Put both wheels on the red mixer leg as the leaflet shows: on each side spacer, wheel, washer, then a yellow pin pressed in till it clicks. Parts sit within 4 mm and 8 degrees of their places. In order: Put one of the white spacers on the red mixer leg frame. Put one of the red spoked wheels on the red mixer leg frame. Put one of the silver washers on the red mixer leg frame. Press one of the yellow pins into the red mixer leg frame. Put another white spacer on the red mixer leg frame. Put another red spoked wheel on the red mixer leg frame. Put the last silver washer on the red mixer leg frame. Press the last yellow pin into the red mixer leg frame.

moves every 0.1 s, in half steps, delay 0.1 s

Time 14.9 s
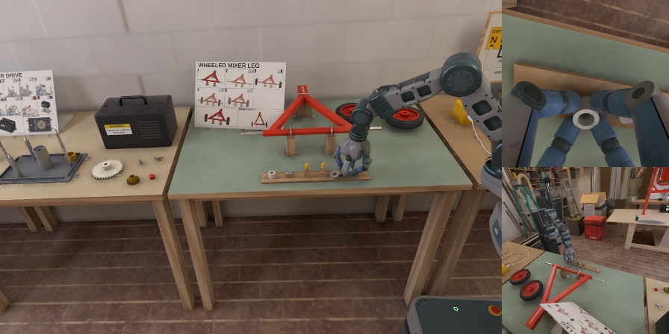C537 R581710523493599514417486554020t500481656i520500656m500520657r480500657e638605486

R500482500
R502466502498502502500
R505456508495508508500
R518456523490520521500
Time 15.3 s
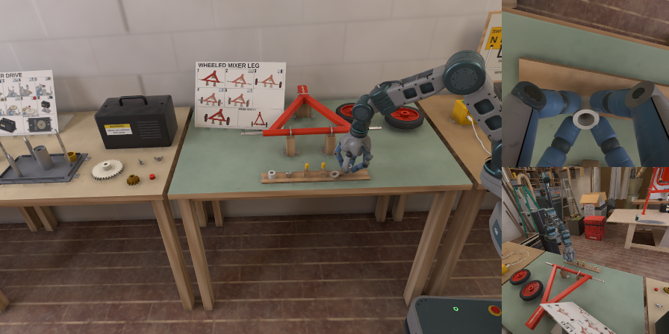C537 R581705524492599514418486555020t500481656i520500656m500520657r480500657e640604485

R529464538485534535500
R541470549481544545500
R546476554476550550500e603486540
R558478552470552552500
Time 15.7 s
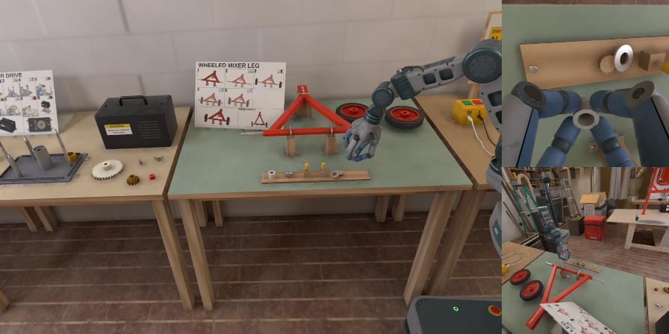C537 R587698532469595509441474576020t500481656i520500656m500520657r480500656e654598490

R571476547464552552500
R579476542458550549500
R589478539454550547500
R602480536448548546500
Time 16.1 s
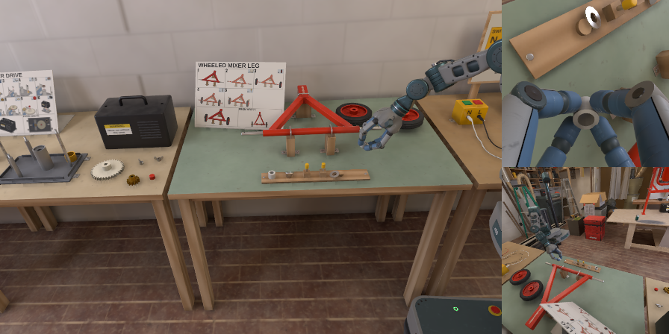C537 R601693541440580503482483597020t500481656i520500656m500520657r480500656e675597498

R606480534444546546500
R602488538442542546500
R589500543444538548500
R573514549446534550500
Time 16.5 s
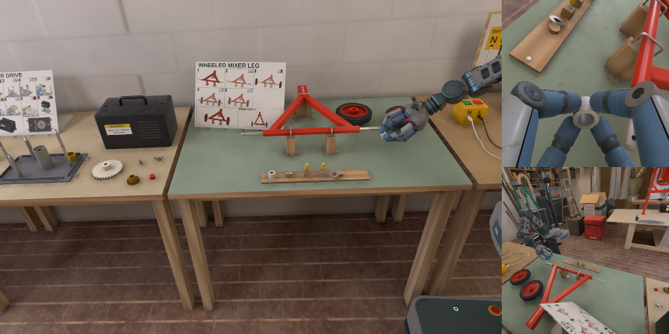C537 R622689548418557500515522596020t500481656i520500656m500520657r480500656e695601508

R560522555448530550500
R546526554452526547500
R537526547461520541500
R524520532474514530500
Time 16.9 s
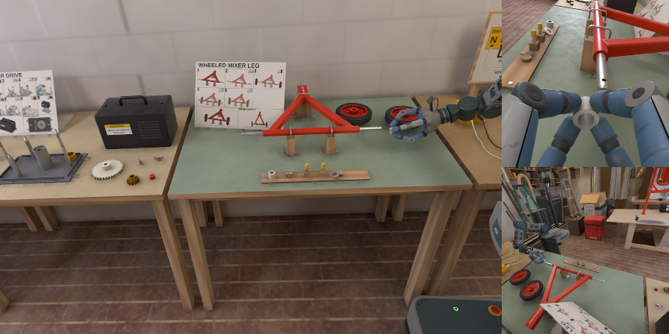C537 R633692560404527503519560578020t500481656i520500656m500520657r480500656e711622525

R515514519485510519500
R505506508493504510500
R502502502498502504500
hold
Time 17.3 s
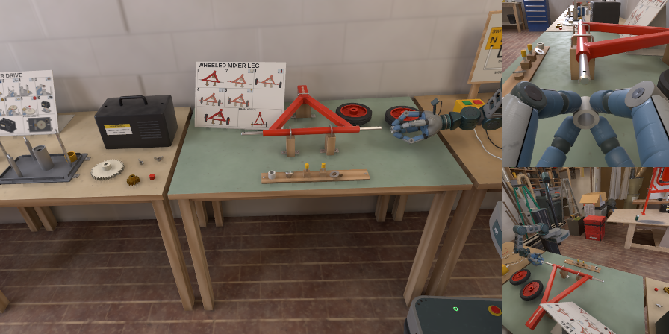C537 R636694563401515506515570570020t500481656i520500656m500520657r480500656e715635530

hold
R478496500500500502500
R458492503500500506500
R450492500
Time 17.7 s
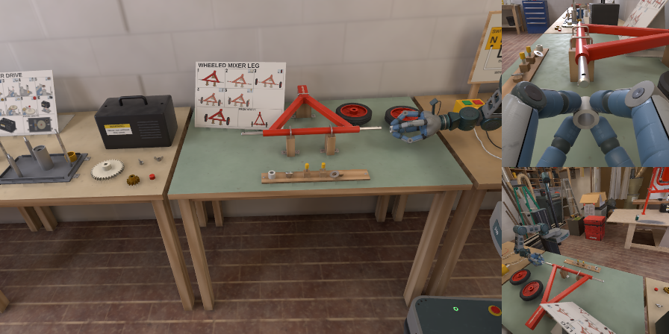C537 R633693564401514507514570570020t500481656i520500656m500520657r480500656e714635531

R462494501500500504500
R472496500
R476500500
R468500500
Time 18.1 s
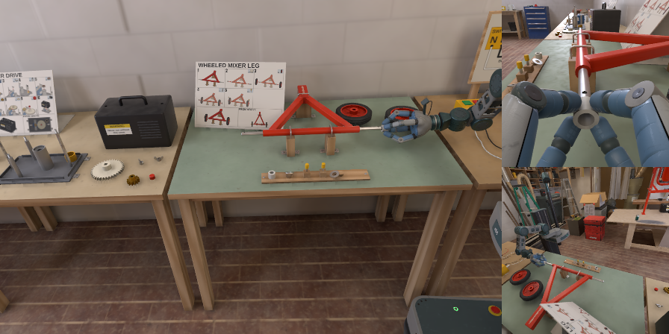C537 R625692564401511506513571570020t500481656i520500656m500520657r480500656e707636532

R458500501
R450500500
R450502500
R450500500
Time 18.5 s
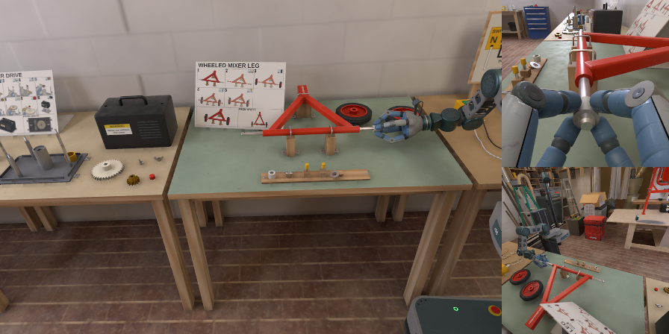C537 R616692564401511506512570570020t500481656i520500656m500520657r480500656e701636532

R450500500
R448500500
R454500501
R472500500
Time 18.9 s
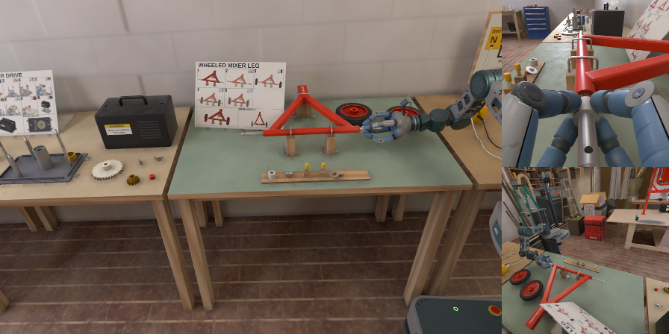C537 R605692564401511506512571570020t500481656i520500656m500520657r481500656e692636533

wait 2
Rt500508496i488500494m500487494r512500494
R500500500t500503499i496500498m500496498r504500498
R502500500t500499500i501500500m500501500r499500500
Rt500497500i503500500m500503500r497500500
R504500500t500495500i505500500m500505500r495500500
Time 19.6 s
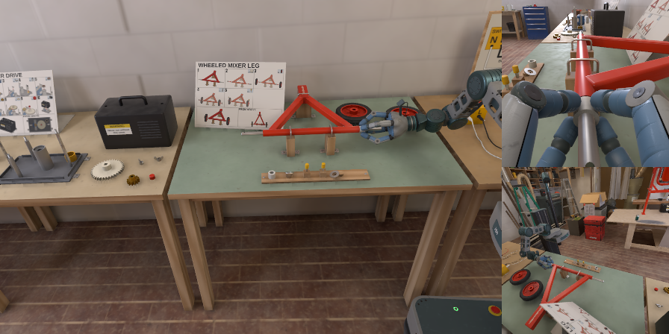C537 R604692564401511506513571570022t500480657i521500657m500521657r479500657e690636533

R506500500t500482500i518500500m500518500r482500500
R516500499t500472501i528500501m500528501r472500501
R528500498t500466501i535500501m500535501r465500501
R556500498t500464500i537500500m500537500r462500500
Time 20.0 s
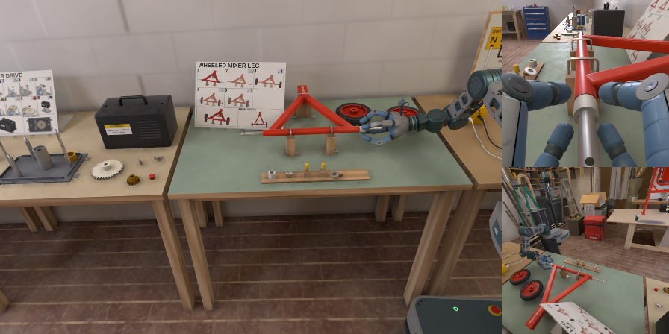C537 R605693564401512506513570570056t500462657i537500657m500537658r463500657e691636533

R582500498502498500500t500465499i539500499m500538499r461500499
R592496503504498496500t500469499i534500499m500534499r466500499
R582494504509496491500t500481500m500522499r478500499e567482487
R553486512524488474500t500490500e540454477
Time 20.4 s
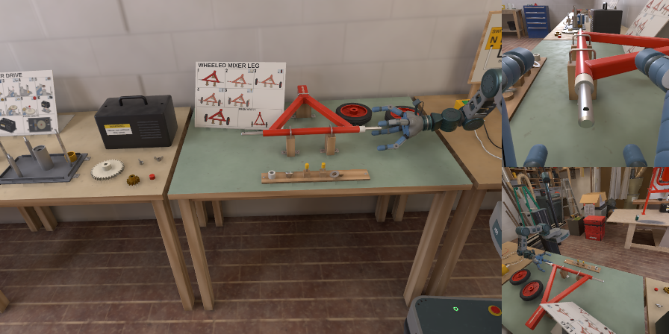C537 R620692564401512506513569571147t500416658i583500658m500583658r417500658e703635532

R530478522539482459500t500497500
R514472529546478449500i501500500
R512472529548478447500
R514474531546476445500
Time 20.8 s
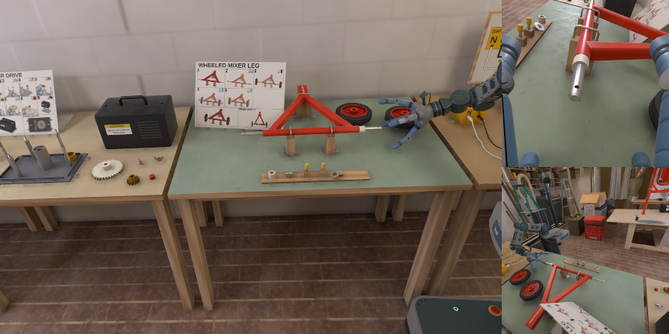C537 R629689568407537502519545587160t500407658i593500657m500593657r407500657e707622526

R514476531544476445500
R513478535540476445500
R517480535538474443500
R519482538534474442500
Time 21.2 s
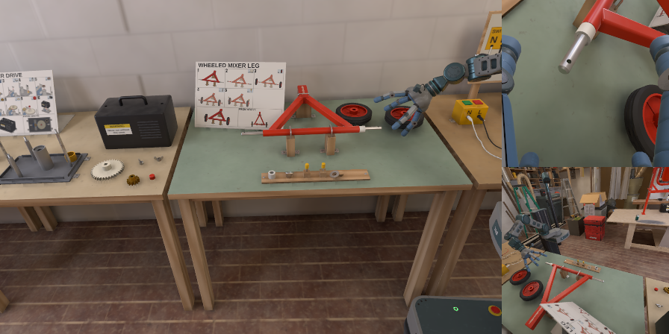C537 R633685575428569504513507599160t500407658i593500657m500593657r407500657e700609517

R521486540532474442500
R527490544528472442500
R537492547524472442500
R552498554518472445500
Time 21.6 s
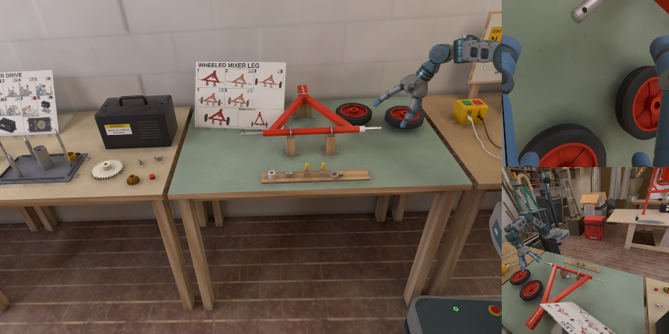C537 R639682584460591512490483598160t500407658i593500657m500593657r407500657e690606513

R566504559512472449500
R572508561505474454500
R564508555503476462500
R545508537502484472500
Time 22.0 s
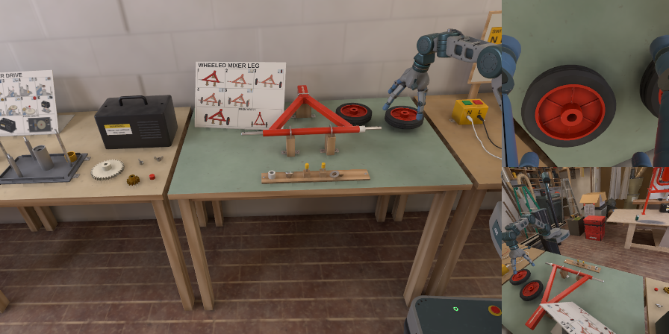C537 R653682596491598515463482591160t500407658i593500657m500593657r407500657e682611518

R528508522501490482500
R513506509501496490500
hold
R500504500
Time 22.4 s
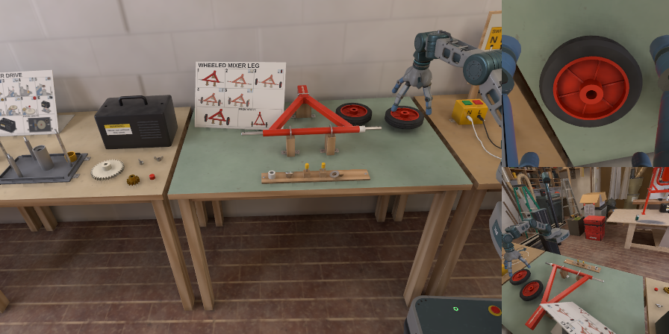C537 R661683602502599515453488587160t500407658i593500657m500593657r407500657e677617522

hold
hold
R500508504
R497516510
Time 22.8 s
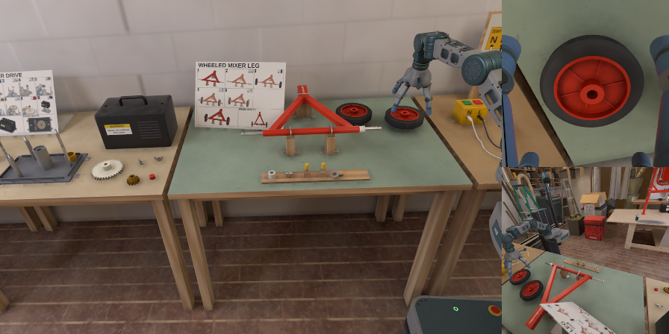C537 R661684602503599515453488587160t500407658i593500657m500593657r407500657e676617522

R497532520
R494544526
R494546524
R497542518
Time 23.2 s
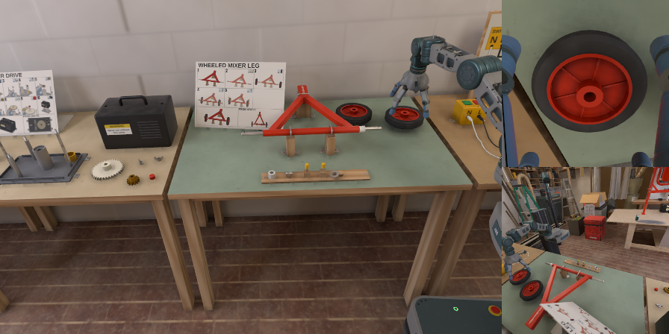C537 R660690605503599515453488587160t500407658i593500657m500593657r407500657e674624525

R499536510
R500532504
R500530500e510510505
R498528500
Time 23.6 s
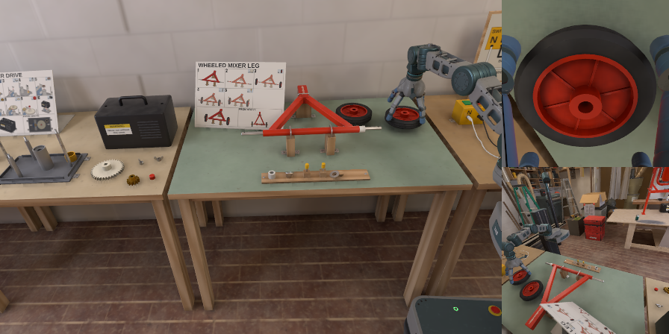C537 R660698608504599515453488588160t500407658i593500657m500593657r407500657e673629528

R500528500
R500526500
R500516500
R500506500
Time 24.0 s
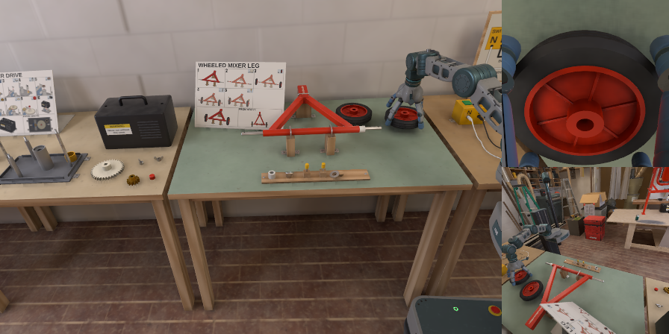C537 R660704608504599515453488587160t500406658i593500657m500593657r407500657e675631528

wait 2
Ri495500500m500495500r505500500
hold
Ri497500500m500495500r505500500
Rt500506502i493500503m500493503r508500503
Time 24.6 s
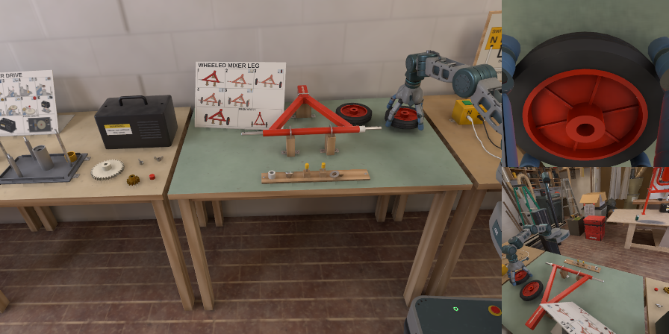C537 R660705608503599515453488587160t500406657i591500657m500590657r409500657e675631528

Rt500517505i476500506m500476506r525500506
Rt500528506i459500506m500459506r542500506
R500498500t500529506i454500505m500453505r547500505
R500492500r547500505
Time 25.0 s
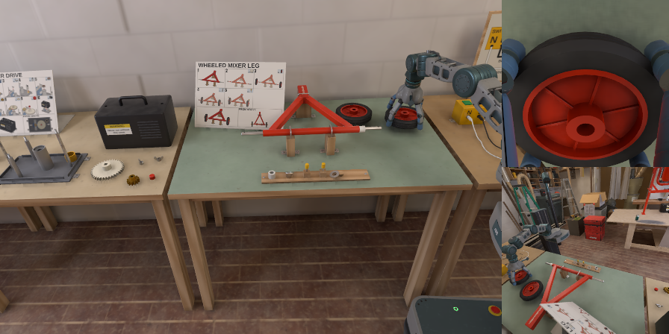C537 R660705608503599516453488587157t500412659i587500658m500588658r412500658e675631528

R500482498r548500504
R500462496r547500504
R498448494500504504500
R489444491501512514500
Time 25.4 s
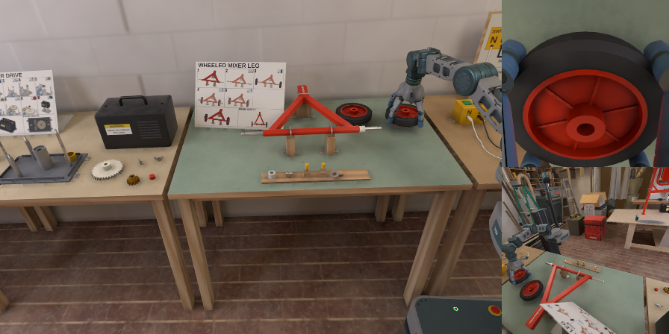C537 R660700607503599515453488588157t500412659i587500659m500588659r412500658e675629528

R477454490502522526500
R467466488503534542500
R457478481500542554500
R456480469491542562500
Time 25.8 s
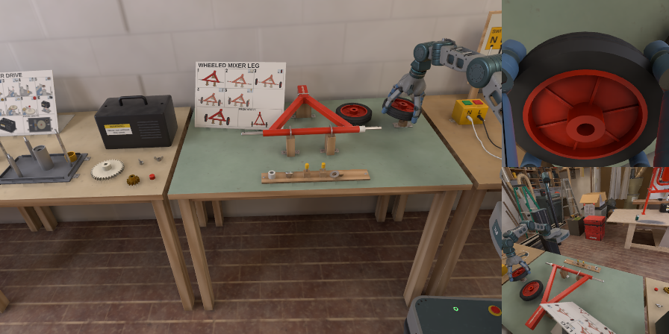C537 R653693605485597519476478594157t500412659i587500659m500588659r412500658e682622525

R461478457485540563500i455501504m499453504r547501504
R472478446475536562500i456501504m499453504r546501504
R479478436467532564500i456501504m499453504r546501504
R483482431463528563500i456502504m499454504r547502504
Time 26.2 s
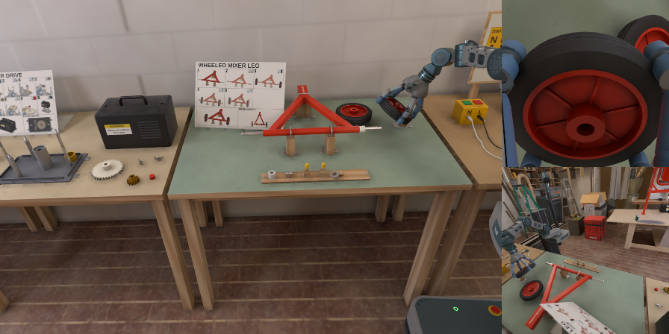C537 R645689596450585517513488598157t500412659i587500659m500588659r412500658e694615522

R485488429459524561500i456502504m499454504r547502504
R483498429456522559500i456502504m499454504r547502504e555524512
R481508430454520559500i456502504m499453504r547502504
R479516430450518558500i456502504m499454504r547502504
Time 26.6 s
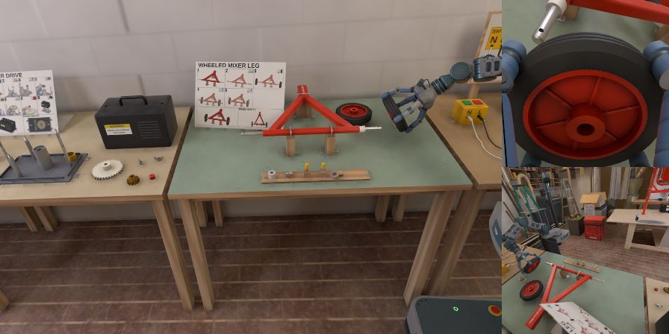C537 R640687582420560508529526592157t500412659i587500659m500588659r412500658e706615522

R477522430448514556500i456502504m499454504r547502504
R478526438452512551500i456502504m498454504r547502504
R484522449459510541500i456503504m498454504r547503504
R487514461472506530500i456503504m498454504r547503504
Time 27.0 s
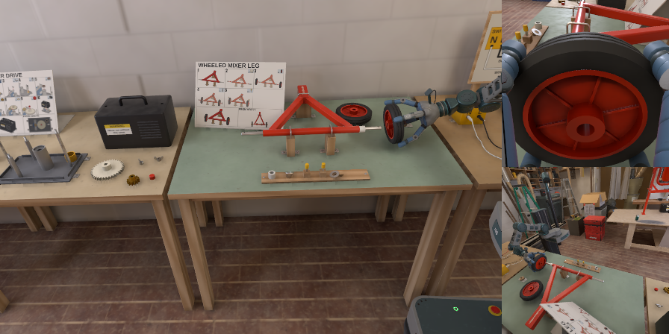C537 R635691568404527502520566573157t500412659i587500659m500588659r412500658e712627528

R492508475483504519500i456503504m498454504r547503504
R497502488491502509500i456503504m498454504r547503504
Ri456503504m498454504r547503504
Rt499525505i456503504m498454504r547503504
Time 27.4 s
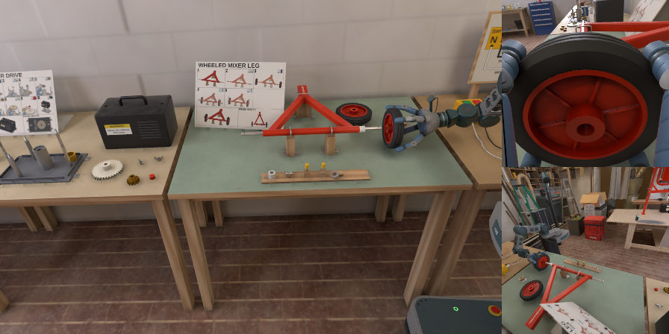C537 R633693564401516502514576564157t500412659i587500659m500588659r412500658e713635531

Ri456503504m498454504r547503504
R498498500t499525505i456504504m498454504r547504504
R484496499t499525505i456504504m498454504r547504504
R470494500500500498500t499525505i456504504m497454504r547504504
R470494500t499525505i456504504m497454504r547504504
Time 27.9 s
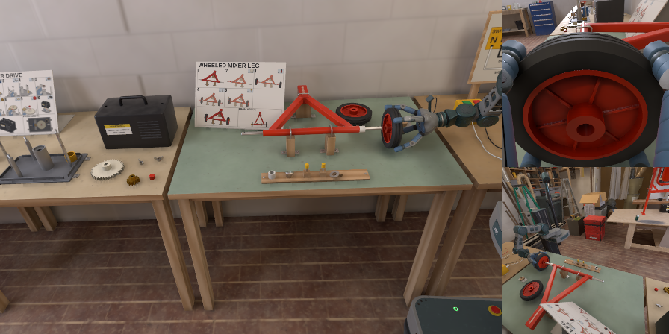C537 R631692564401516502514576564156t500412659i587500659m500588659r412500658e712635531

R476496500t499525505i456504504m497454504r547504504
R476498500t499525505i456504504m497454504r547504504
R470498500t499524505i456504504m497454504r547504504
R462498499t499524505i456504504m497454504r547504504
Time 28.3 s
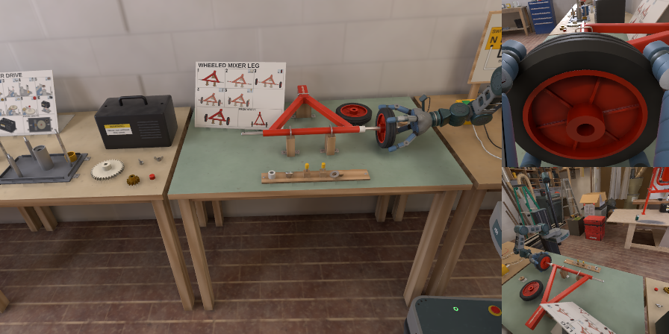C537 R625692564401517502514576564156t500412659i587500659m500588659r412500658e707634531

R462498499500502500500t499524505i456504504m497454504r547504504
R462498499t499524505i456505504m497454504r548504504
R462498501t499524505i457505504m497454504r548505504
R462498501t499524505i457505504m497454504r548505504
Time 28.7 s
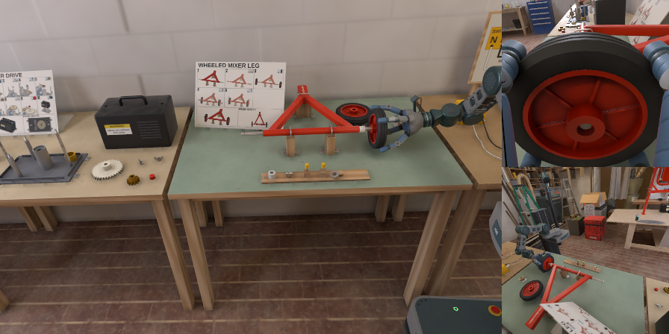C537 R617692564401517503515576564156t500412659i587500659m500588659r412500658e701633532

R464498499t499524505i457505504m497453504r548505504
R478498500t499524505i457505504m497453504r548505504
Rt499524505i457505504m497454504r548505504
Rt500527505i456500504r546500504
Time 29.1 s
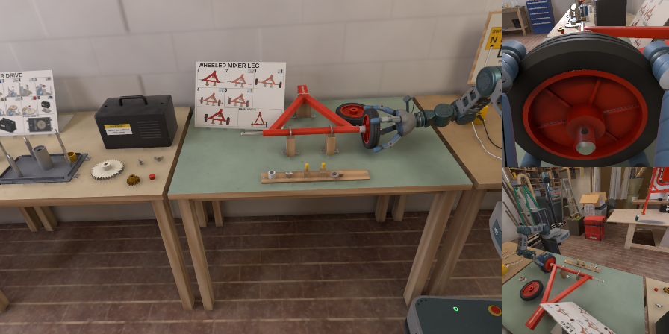C537 R612692564402517503515576564156t500412659i587500659m500588659r412500658e696633532

hold
R496500500t500522505i466500505m500461505r540500505
Rt500519505i474500506m500467505r529500506
Rt500511504i501500501m500479505r500500501
Rt500500501i517500494m500496502r484500494
Rt500495499i528500486m500505499r473500486
Rr475500486
Ri515500490r484500490
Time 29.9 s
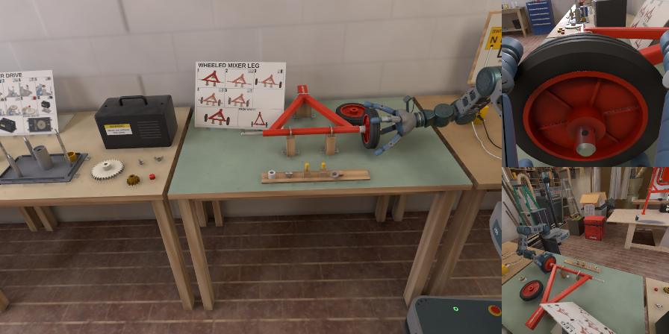C537 R611692564401516503515576564160t500408658i607500651m500592658r392500650e696634532

Ri512500490m500501500r490500493
Ri509500492r492500493
R504502500i506500496
R518502499
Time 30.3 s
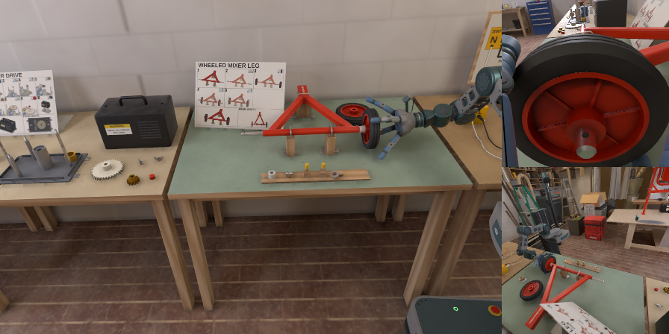C537 R611692564401517503515576564160t500406658i622500639m500594657r378500640e695634532

R534500498i501500499
R542498499
R538498499
R522500500
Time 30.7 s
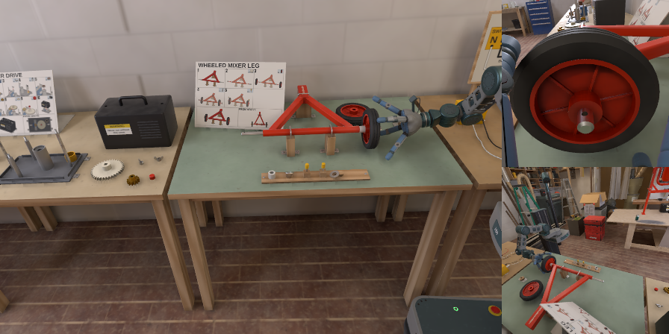C537 R618692564401517503515576564160t500406657i624500638m500594657r376500638e700633532

hold
hold
hold
hold
R510500499t500512500m500488500
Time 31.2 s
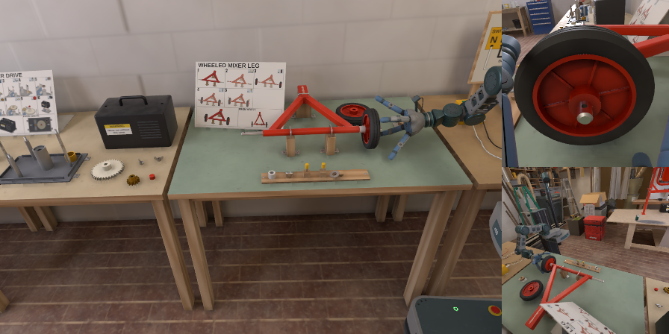C537 R620692564401517503515576564160t500406657i624500638m500594657r376500638e702633532

R521498493502498498500m500487500
R526486468505488488500t500511500m500489500
R525474438508478478500t500510499m500489499
R517464411512468471500t500511500m500489500
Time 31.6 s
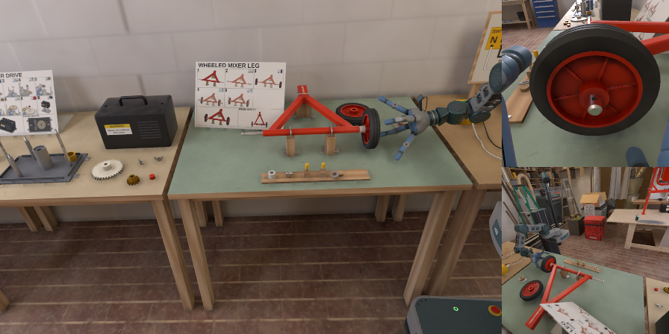C537 R624690560402522498515573566142t500420658i624500638m500581658r376500638e705630530

R512460397515460465500t500511500m500489500e495404435
R504460392517458461500t500512500m500488500
R496462393519456461500t500511500m500489500
R475472400525456462500t500511500m500489500
